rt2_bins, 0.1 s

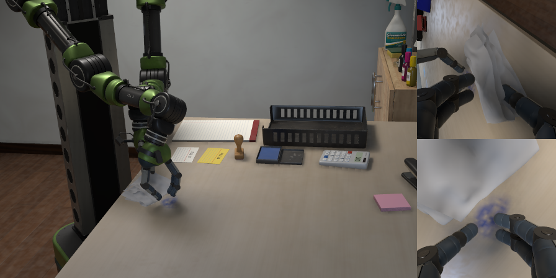R 722 -104 33, 13 11 -99, 13 98 13, 20, tips 0 -20 146, 12 18 146, -12 18 147. L 599 -95 44, 74 -30 -60, -59 13 -79, 30, tips 0 24 146, 12 -23 147, -12 -23 147. Camera 1963 -701 714, -80 48 -36, 53 84 -6

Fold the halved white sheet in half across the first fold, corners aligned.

0 125 127 131 133 130 141 214 128 128 128 128 128 128 128 128 128 128 128 127 128 130 129 194 128 128 128 128 128 128 128 128 128
